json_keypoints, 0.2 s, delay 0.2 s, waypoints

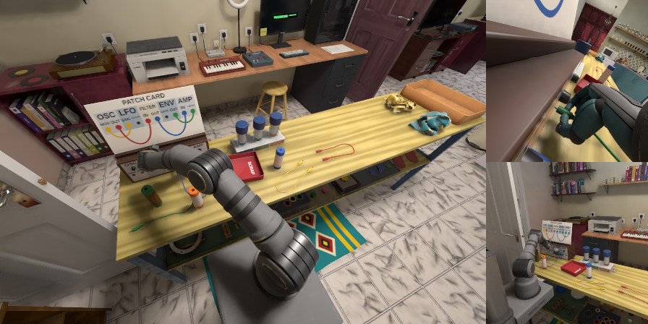R 570 155 44, 36 -13 -93, -4 -99 13, 1, tips 15 29 89, 15 47 91, 6 38 53. Base. Camera 9 131 668, 59 -24 -77, -37 -93 0
{"arm": {"points": [527.0, 170.8, 155.5, 570.2, 165.4, 43.2, 569.4, 144.8, 45.8], "thumb": [14.5, 29.3, 89.5], "index": [15.5, 47.1, 91.2], "middle": [5.7, 38.3, 52.5]}, "base": [0.0, 0.0, 0.000]}

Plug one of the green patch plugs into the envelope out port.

{"arm": {"points": [540.4, 172.3, 153.4, 583.6, 166.1, 41.2, 582.7, 146.3, 43.7], "thumb": [18.0, 46.9, 79.7], "index": [19.4, 30.0, 79.5], "middle": [5.8, 38.3, 52.5]}, "base": [0.5, 0.6, 0.000]}
